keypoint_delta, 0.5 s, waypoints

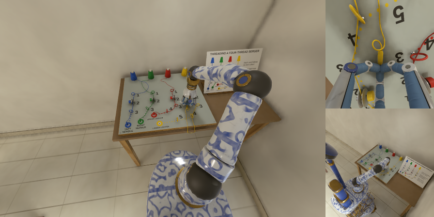R 174 634 544, -2 100 -6, -77 3 64, 0, tips 0 -7 133, 7 5 134, -6 4 133. Base. Head -6 51. Camera 1427, 0 78 62, 100 0 0

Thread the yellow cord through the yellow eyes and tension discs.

R500498500t500503498i495497497m503498498 B500500500 E501500
